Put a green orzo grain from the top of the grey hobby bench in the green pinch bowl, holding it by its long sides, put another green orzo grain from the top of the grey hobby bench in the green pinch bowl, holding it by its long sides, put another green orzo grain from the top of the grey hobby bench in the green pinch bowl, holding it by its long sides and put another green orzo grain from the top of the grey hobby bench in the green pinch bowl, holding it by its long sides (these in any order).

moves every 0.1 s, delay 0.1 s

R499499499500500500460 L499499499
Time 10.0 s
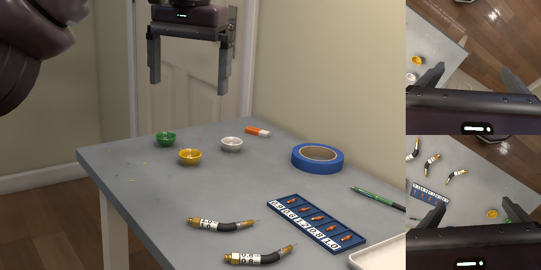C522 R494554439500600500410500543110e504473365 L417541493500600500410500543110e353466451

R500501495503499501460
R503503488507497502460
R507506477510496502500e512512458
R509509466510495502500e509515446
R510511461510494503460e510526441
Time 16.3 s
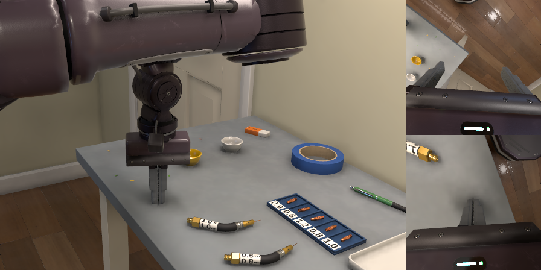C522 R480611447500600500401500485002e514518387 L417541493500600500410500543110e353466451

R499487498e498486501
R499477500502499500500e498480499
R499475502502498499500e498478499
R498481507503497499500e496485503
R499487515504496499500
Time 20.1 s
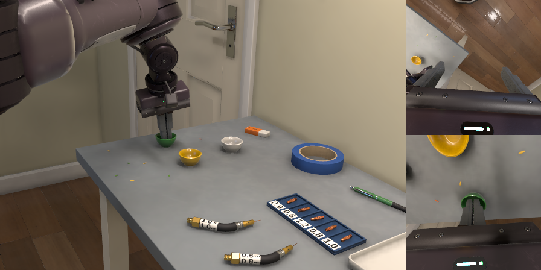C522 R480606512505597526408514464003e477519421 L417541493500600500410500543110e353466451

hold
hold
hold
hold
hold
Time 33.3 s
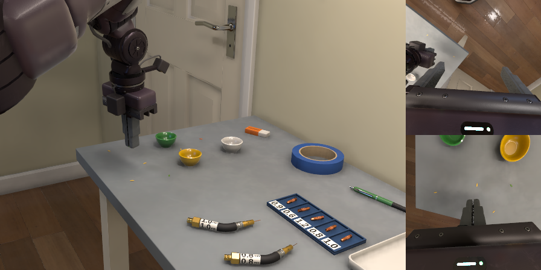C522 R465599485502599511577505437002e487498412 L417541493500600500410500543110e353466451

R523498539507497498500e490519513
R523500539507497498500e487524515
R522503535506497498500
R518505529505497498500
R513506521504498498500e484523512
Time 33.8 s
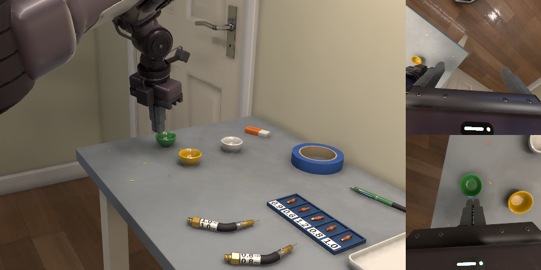C522 R477599507504597522581509443002e481507418 L417541493500600500410500543110e353466451

R507507513503498498500
R504505505502499499500
R501501500
hold
hold
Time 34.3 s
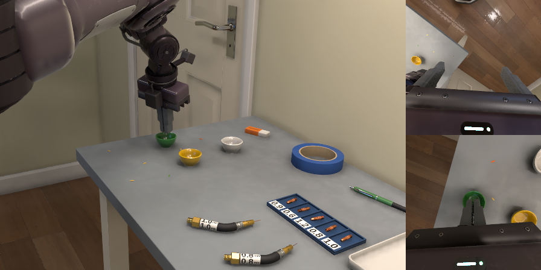C522 R480602512505597526583510445002e477513421 L417541493500600500410500543110e353466451

hold
hold
hold
R500499497
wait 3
R499505499
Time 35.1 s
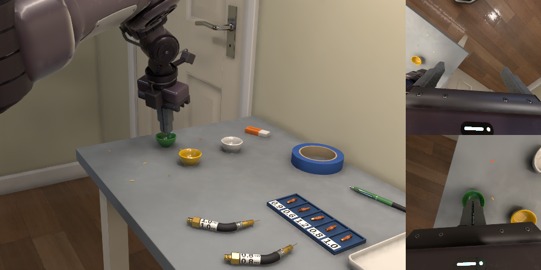C522 R480602512505597526583510445002e477513421 L417541493500600500410500543110e353466451

R499509500
R499510499
R500508499501500500510
R500504498501500500506
hold
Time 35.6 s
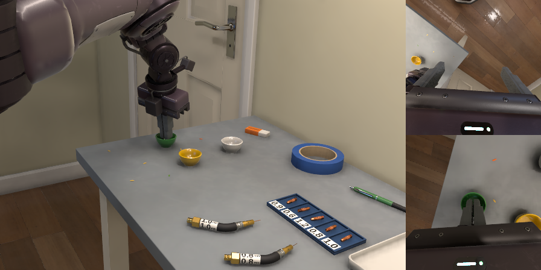C522 R480606513505596526583510445002e476516421 L417541494500600500410500543110e353466451

hold
hold
hold
hold
hold
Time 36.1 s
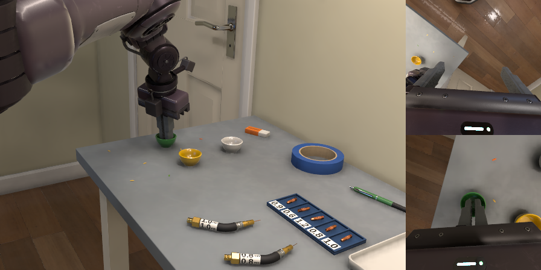C522 R480606513505596526583510445005e476516421 L417541493500600500410500543110e353466451

hold
hold
R500490498
R500482496499499500510
R500482489497494499500
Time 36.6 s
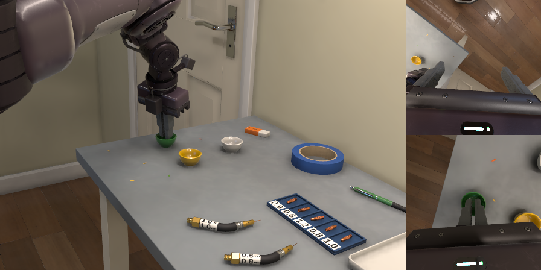C522 R480604513505596526583510445005e476515421 L417541494500600500410500543110e353466451

R500487480494489498500
R502490468493485498500e516490490
R503493457492483499500
R504497449491483500500
R503500446491483500500
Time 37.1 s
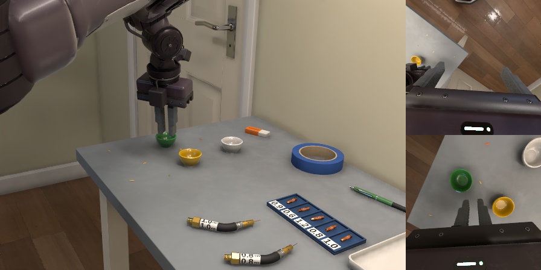C522 R482598497503599516594502466015e485507416 L417541493500600500410500543110e353466451

R502505450492482500500
R502507457492482500500
R502509469492485501500
R501510480494488501500e503508500
R500507489496493501500e502510502
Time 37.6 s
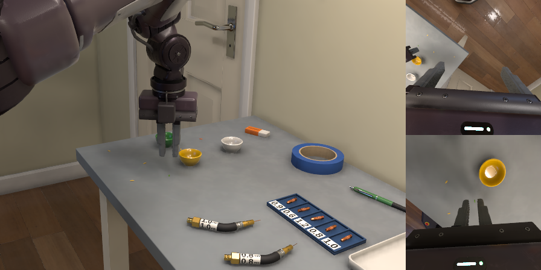C522 R484601475500600502600500497015e496501406 L417541493500600500410500543110e353466451

hold
hold
hold
hold
hold
R499500500
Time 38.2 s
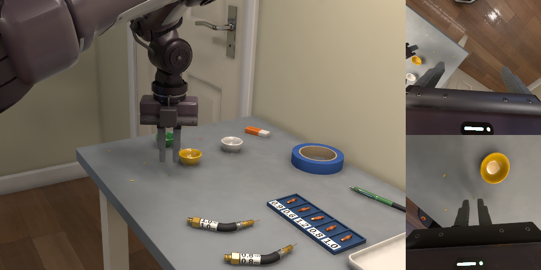C522 R484603474500600499600500501015e497503406 L417541493500600500410500543110e353466451

hold
hold
hold
R500505499
R500512499501501499500
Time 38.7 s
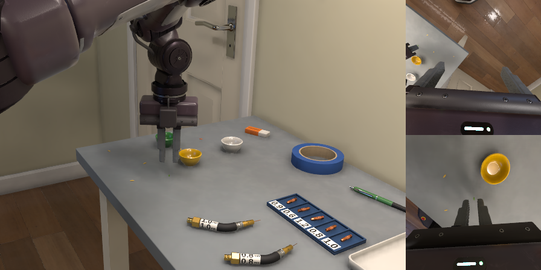C522 R484603474500600500600500501015e497503406 L417541493500600500410500543110e353466451

R500516499
R500515499500501500500
R499511500
R499507500
hold
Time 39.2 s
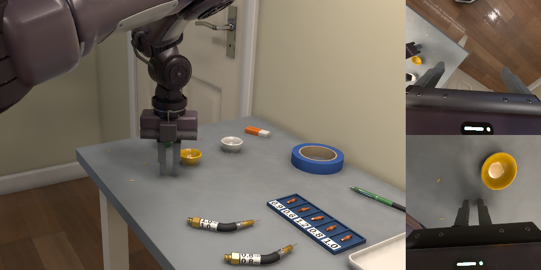C522 R484611475500600500600500499015e496508408 L417541493500600500410500543110e353466451

R500500498
R500500498500500500485
hold
hold
hold
hold
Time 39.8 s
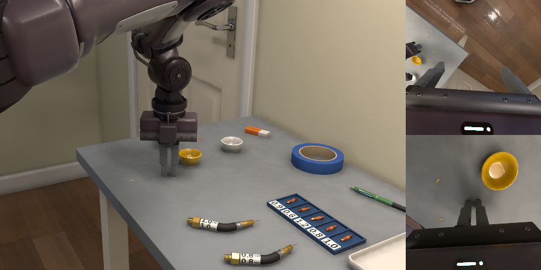C522 R484611474500600500600500499003e496508408 L417541493500600500410500543110e353466451

hold
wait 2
R499494499
R499486499
R499479501502500500500
R499477503504500499500
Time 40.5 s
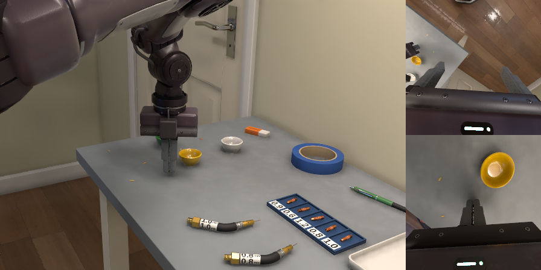C522 R484608474500600500600500499002e497507407 L417541493500600500410500543110e353466451

R499480509505500498500
R498485516506500498500
R497489529507500499500
R496492540508500499500
R495495547508500498500
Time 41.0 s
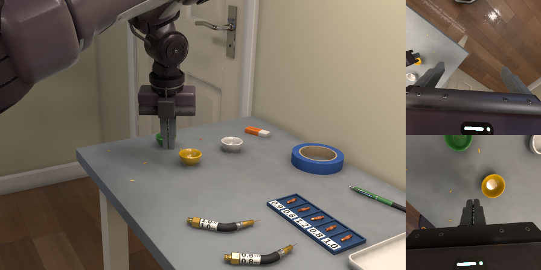C522 R483599485502599511600498499002e496503407 L417541493500600500410500543110e353466451

R495498550507500498500
R495501546507500498500
R496504539507500498500
R498507527505500498500
R499508517504500499500
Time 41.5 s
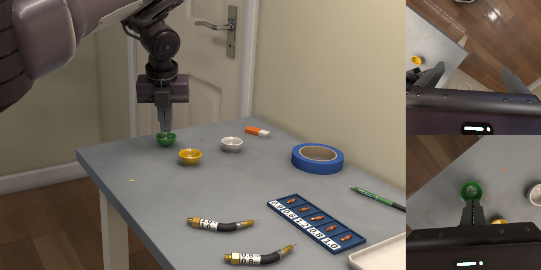C522 R480600509505597523600496499002e480510419 L417541494500600500410500543110e353466451

R499505508
hold
hold
hold
hold
hold
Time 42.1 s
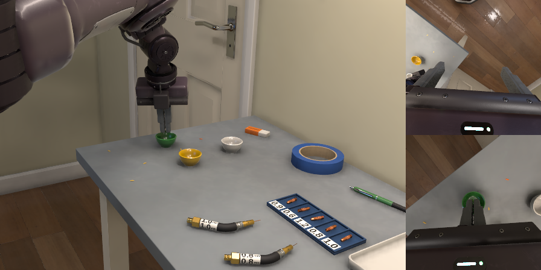C522 R480602513505597526600495499002e476514421 L417541493500600500410500543110e353466451

R500500497
R501500496
hold
hold
hold
R499504498
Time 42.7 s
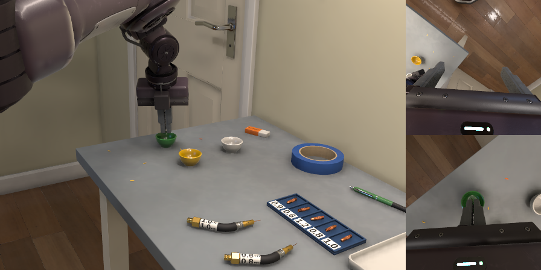C522 R480602513505597526600495499002e476514421 L417541493500600500410500543110e353466451

R499508499
R500509499
R500507498501500500510
R500504498501500500506
hold
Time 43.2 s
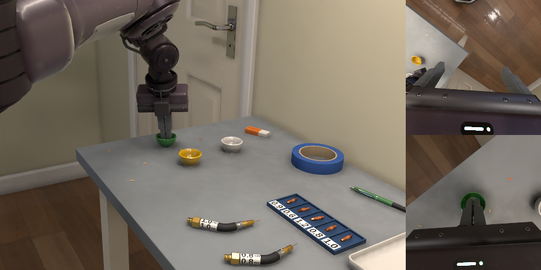C522 R480606513505596526600495498002e476516422 L417541494500600500410500543110e353466451

hold
hold
hold
hold
hold
